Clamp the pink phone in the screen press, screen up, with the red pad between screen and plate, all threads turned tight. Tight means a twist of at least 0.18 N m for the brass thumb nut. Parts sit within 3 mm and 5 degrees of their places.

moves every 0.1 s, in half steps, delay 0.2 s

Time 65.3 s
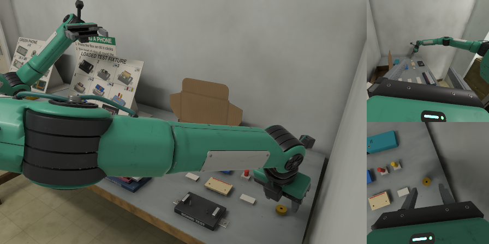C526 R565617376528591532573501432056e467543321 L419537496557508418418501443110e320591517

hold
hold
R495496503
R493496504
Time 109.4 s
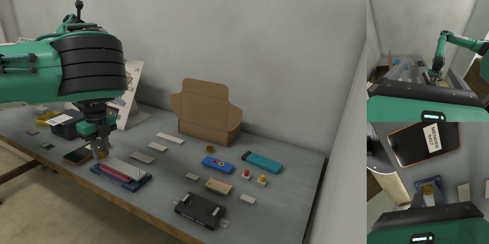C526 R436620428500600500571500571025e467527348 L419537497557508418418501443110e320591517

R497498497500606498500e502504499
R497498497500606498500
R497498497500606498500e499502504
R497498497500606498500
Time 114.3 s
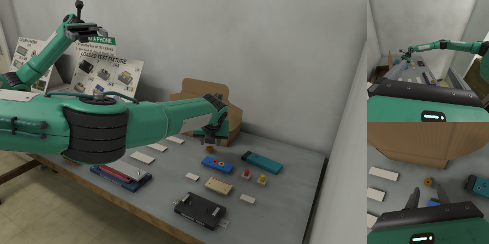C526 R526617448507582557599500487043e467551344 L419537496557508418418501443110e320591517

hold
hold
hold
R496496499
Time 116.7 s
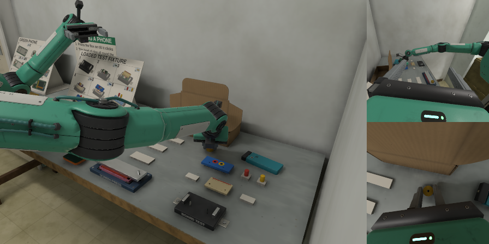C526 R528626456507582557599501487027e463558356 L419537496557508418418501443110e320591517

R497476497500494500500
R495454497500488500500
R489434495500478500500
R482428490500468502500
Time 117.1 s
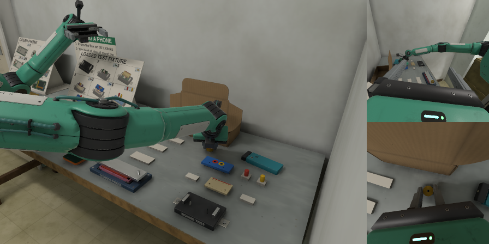C526 R527625456507582557599500489027e464557356 L419537496557508418418501443110e320591517

R472432479500462502500
R460446470500462500500
R446462460500462500500
R436474450500462502500
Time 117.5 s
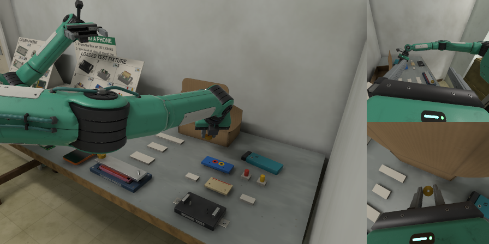C526 R524612454495582557600500509027e465552353 L419537496557508418418501443110e320591517

R428486442500460502500
R422496438500460502500e503496437
R419500435500460502500
R419498433500460502500
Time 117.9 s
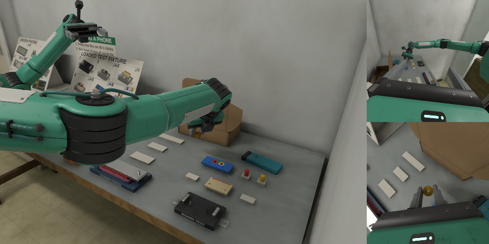C526 R512606444480582553593500536027e467549340 L419537496557508418418501443110e320591517

R419498433500460502500
R419500433500462502500
R419500433500462502500
R419500433500462502500
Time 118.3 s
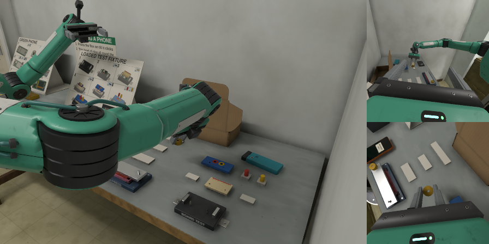C526 R496606431466582546579500561027e467549326 L419537496557508418418501443110e320592517

R418504431500462502500
R420508431500462502500e491498459
R433516443500462502500
R451522457500466500500
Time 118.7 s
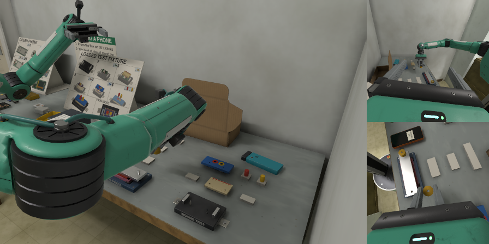C526 R479606417454582535560500580027e465549314 L419537496557508418418501443110e320592517

R469526474500472500500
R486522488500482500500
R493512496500490502500
hold
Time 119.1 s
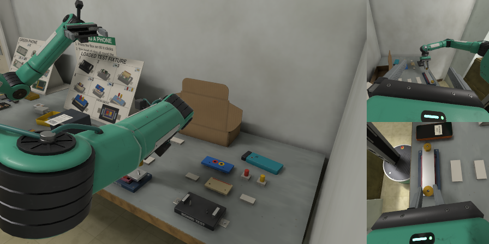C526 R469611408448582523540499592027e464550309 L419537496557508418418501443110e320591517

hold
R500500498
R500502498
R500508500
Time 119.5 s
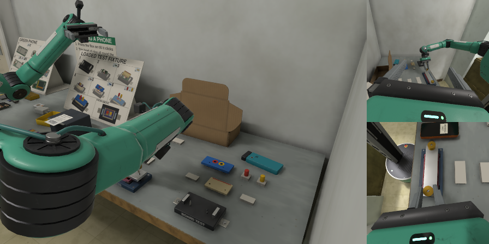C526 R468613408446581521535500594027e464551311 L419537496557508418418501443110e320591517

R498514500
R498518500
R499516498
hold
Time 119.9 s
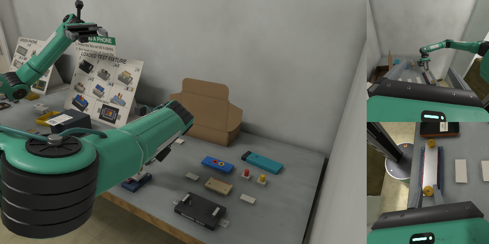C526 R469615408446581521536500593027e464552311 L419537496557508418418501443110e320591517

R497500497
hold
R497498497498500500500
hold
hold
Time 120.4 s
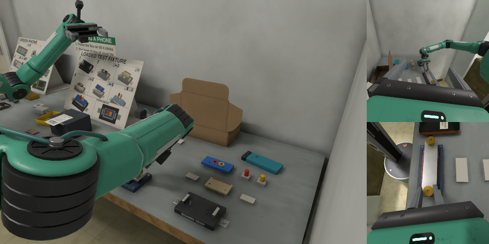C526 R469617408446582521536500593027e464553311 L419537496557508418418501443110e320591517

R497500497500500500511
hold
hold
hold
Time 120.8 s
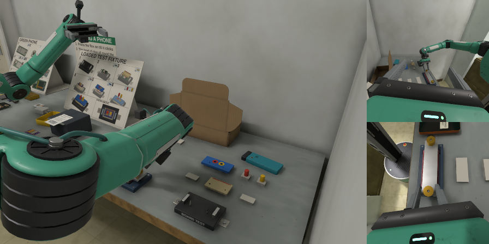C526 R469617407446582521536500593038e464553311 L419537496557508418418501443110e320591517

hold
R498498500498500493500
R500498500494500484500
R500500500491500477500
R500502500489500471500
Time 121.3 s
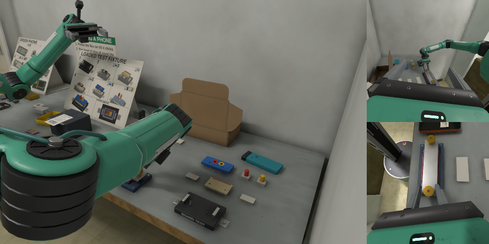C526 R469617407449584520536500593038e464552311 L419537496557508418418501443110e320591517

R500500498487500468500
R500500498488500466500
R502500499488498466500e506478516
R502500499488498466500
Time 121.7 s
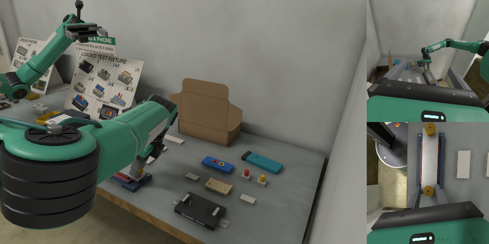C526 R469618407467594512536500593038e464549311 L419537496557508418418501443110e320591517

R502498499489500469500
R500498498491500471500
R500498498491500477500
R500498500494500484500
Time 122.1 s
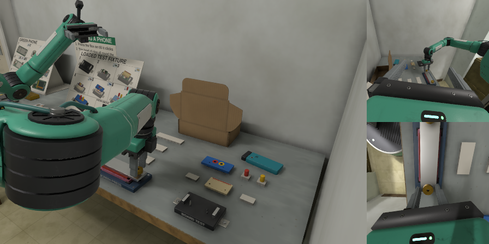C526 R470618407490599504536500593038e465544314 L419537496557508418418501443110e320591517

R498498500496500491500
hold
R499498498
hold
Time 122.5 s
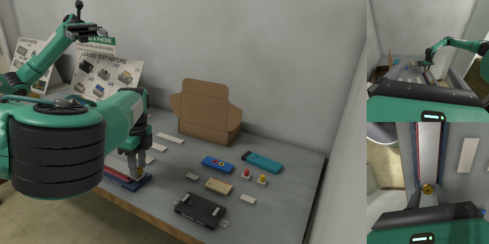C526 R470618407500600500535500594038e466543316 L419537496557508418418501443110e320591517

hold
hold
R498500500
hold
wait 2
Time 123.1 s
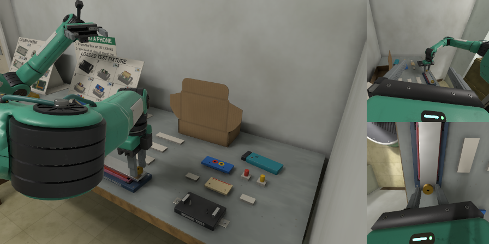C526 R470618407500600500535500594038e466543316 L419537496557508418418501443110e320591517

R499500498500500500462
hold
hold
hold
R499498498500524500500
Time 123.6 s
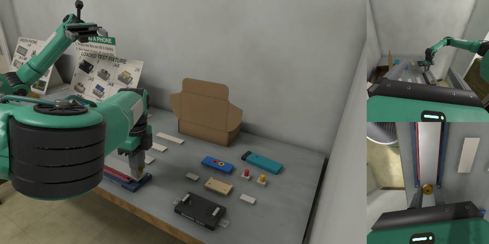C526 R470618407500600500535500594027e466543316 L419537496557508418418501443110e320591517

R499498498500568500500e501498504
R499498498500602500500
R499498498500614500500
R499498498500614498500
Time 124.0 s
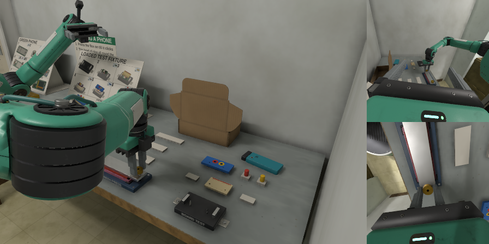C526 R470618407500600500562500578027e466543316 L419537496557508418418501443110e320591517

R499498498500614498500
R499498498500614498500e501504506
R497498497500614498500
R497498497498614500500
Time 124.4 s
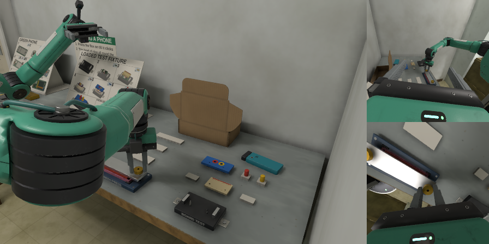C526 R470618407500600500600500508027e466545315 L419537496557508418418501443110e320591517

R497498497498614500500
R497498497498614500500e501506506
R497498497499616498500
R497498497499616498500
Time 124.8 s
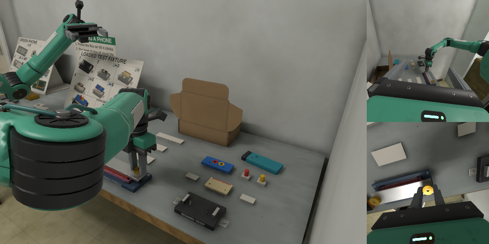C526 R470618407500600500574501432027e466546315 L419537496557508418418501443110e320591517

R495498497498614500500
R495498497500614500500e501504506
R494498499500614500500
R494498499498614500500
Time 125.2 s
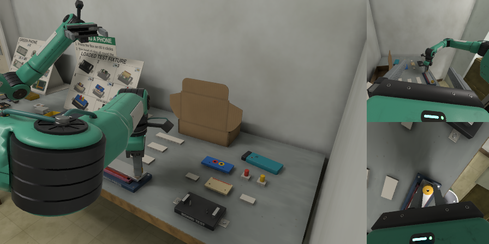C526 R470618407500600500500500400027e465548315 L419537496557508418418501443110e320591517

R494498499500614500500
R496498499500614500500
R496498499500614500500e501504506
R496498499500590500500
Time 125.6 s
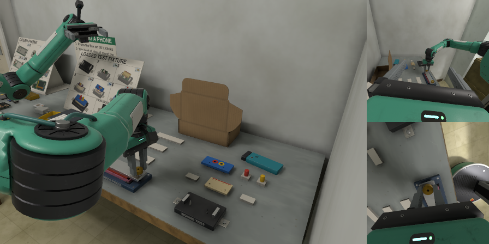C526 R470618407500600500427500432027e465549315 L419537496557508418418501443110e320591517

R496498499500546500500
hold
hold
R496498499500500500511
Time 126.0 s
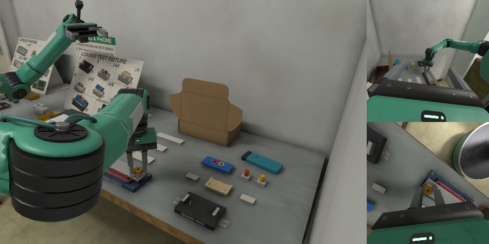C526 R470618407500600500403500476027e465549315 L419537496557508418418501443110e320591517

hold
hold
hold
R500498500500492500500
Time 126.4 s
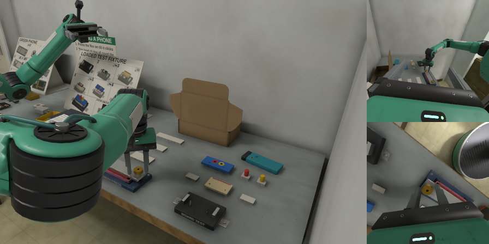C526 R470618407500600500403500477038e465549315 L419537496557508418418501443110e320591517

R498498500500456500500
R498498500500416500500
R498498500500396500500
R498498500500392500500
R498498500500392500500e502492507
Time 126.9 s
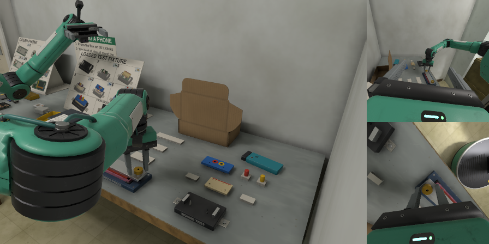C526 R470618407500600500414500449038e465549315 L419537496557508418418501443110e320591517

R500498500500392500500
R500498500500390502500
R499498498500390502500
R499498498500392500500e501492502
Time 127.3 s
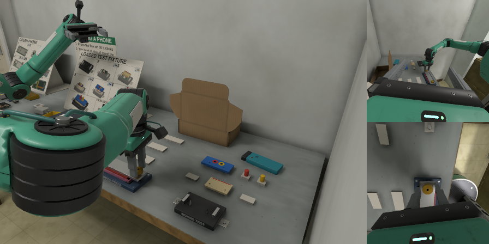C526 R470618407500600500475500403038e465548315 L419537496557508418418501443110e320591517

R499498498502392500500
R498498500500392500500
R498498500500392500500e502490507
R498498500500392502500
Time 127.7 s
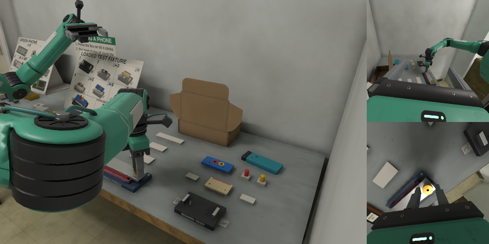C526 R470618407500600500551500414038e465546315 L419537496557508418418501443110e320591517

R498498500500392502500
R499500498500390500500
R499498498502390500500
R499498498500392500500e501490502
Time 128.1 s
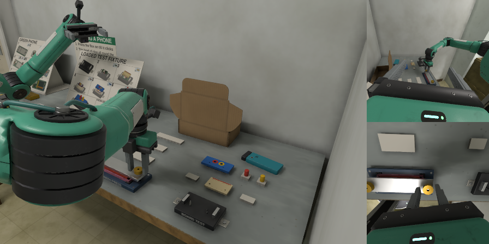C526 R470618407500600500597500475038e466545316 L419537496557508418418501443110e320591517

R498498500500392500500
R498498501500392502500
R498498500500392502500
R498498500500392500500
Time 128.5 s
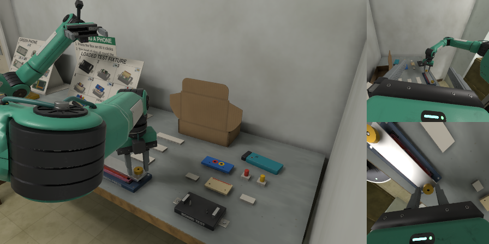C526 R470618407500600500586500551038e466543316 L419537496557508418418501443110e320591517

R499498498500392500500
R499498498500390500500e502490509
R500498500500390502500
R498498500500392502500
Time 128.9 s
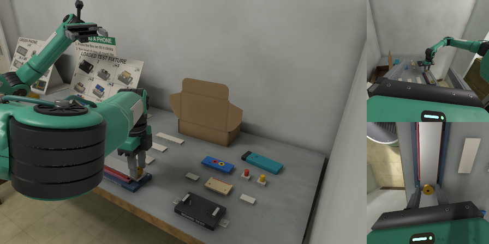C526 R470619407500600500525500597038e466543316 L419537496557508418418501443110e320591517

R498498500500392500500
R499498498500392500500
R498498500500398500500
R498498500500434500500
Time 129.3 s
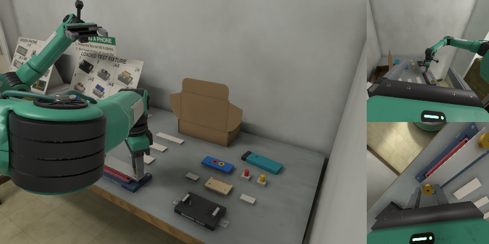C526 R470619407500600500449500586038e466542316 L419537496557508418418501443110e320591517

hold
hold
hold
R500498498500500500462
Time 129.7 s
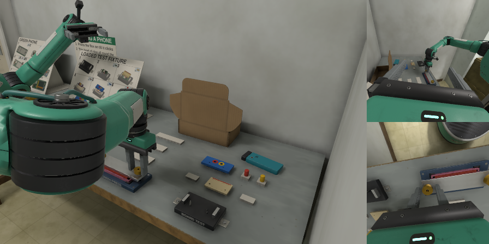C526 R470619407500600500415500552038e466541316 L419537496557508418418501443110e320591517

hold
R498498500
hold
R498498500500524500500e501498504
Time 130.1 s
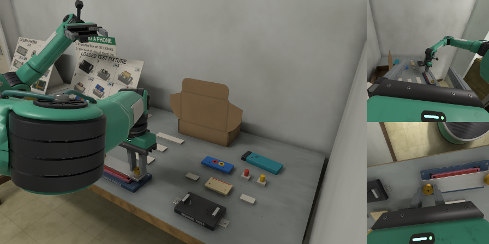C526 R470619407500600500415500552027e466541316 L419537496557508418418501443110e320591517

R498498500500568500500
R498498500500600500500
R498498500500610498500e501500504
R498498500500612498500
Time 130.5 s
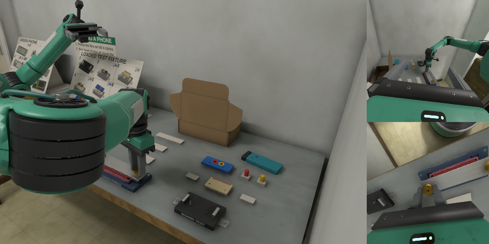C526 R470619407500600500435500576027e466541316 L419537496557508418418501443110e320591517

R498498500500612498500
R498498500500612500500
R499498498500612500500
R499498498500612500500e500502500
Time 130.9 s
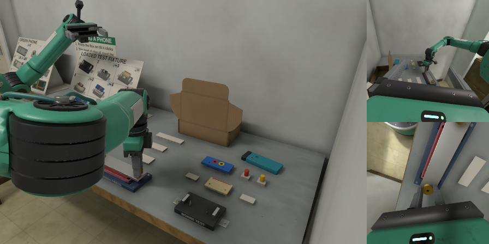C526 R470619407500600500509500600027e466542316 L419537496557508418418501443110e320591517

R499498498500612498500
R499498498500612498500
R499498498500612500500
R499498498500612500500
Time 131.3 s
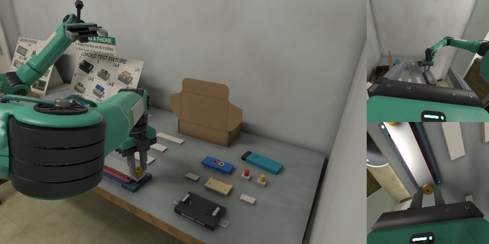C526 R470619407500600500578500562027e466543316 L419537496557508418418501443110e320591517

R497498497500612498500e501504506
R497498497500612498500
R497498497498612500500
R497498497498612500500
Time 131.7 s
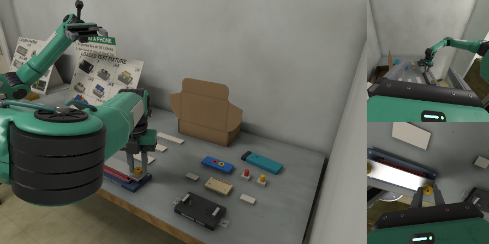C526 R470619407500600501599500486027e466545315 L419537496557508418418501443110e320591517

R497498497498612500500
R497498497500612498500e501502506
R497498497499612498500
R497498497498610500500
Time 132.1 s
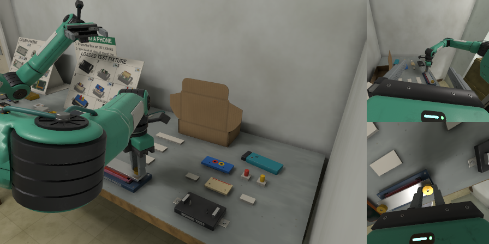C526 R470619407500600500558501419027e465547315 L419537496557508418418501443110e320591517

R496498499500612500500
R496498499500612500500
R496498499500612500500e501506506
R496498499500612500500
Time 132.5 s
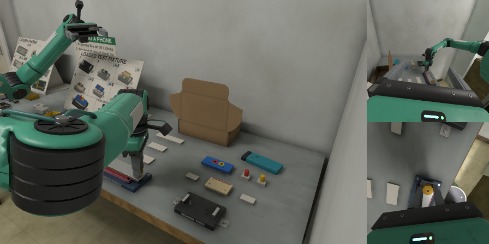C526 R470619407500600500482501402027e465548315 L419537496557508418418501443110e320591517

R496498499500612500500
R496498499500590500500
R496498499500552500500
R496498499500524500500
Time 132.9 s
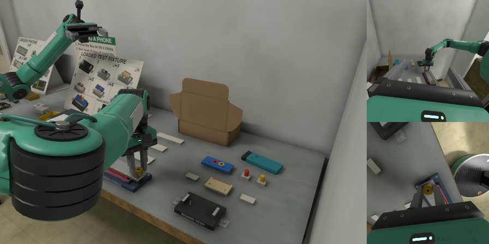C526 R470619407500600500417500444027e465549315 L419537496557508418418501443110e320591517

R496498499500514500500
R496498499500512500500
R496498499500510500500
R496498499500510500500
